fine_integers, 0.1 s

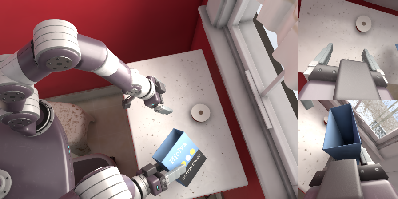R 477 -50 886, 89 31 -32, 45 -54 71, 58. L 501 192 876, 51 0 -86, 3 -100 1, 94. Camera 369 -164 1784, 8 37 -92, 98 -22 0
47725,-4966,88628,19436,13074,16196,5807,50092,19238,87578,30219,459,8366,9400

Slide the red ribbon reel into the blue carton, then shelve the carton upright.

47746,-4965,88632,19439,13060,16207,5354,52915,17062,87473,29213,-1853,10576,9400
